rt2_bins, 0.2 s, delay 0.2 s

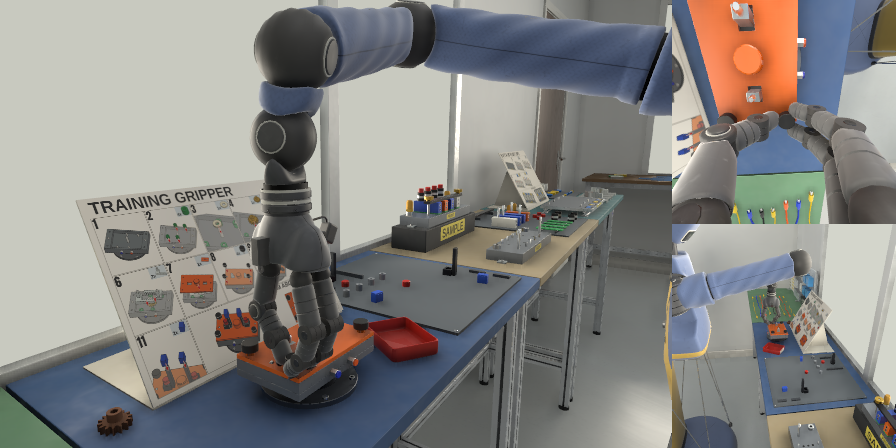R 546 255 78, -3 2 -100, -99 10 3, 10, tips 0 -17 176, 15 15 177, -15 15 177. Base. Camera 185 646 342, 59 -79 -19, -80 -60 -1

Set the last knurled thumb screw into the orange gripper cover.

0 128 127 128 128 128 59 255 128 128 128 128 128 128 128 128 128 128 128 128
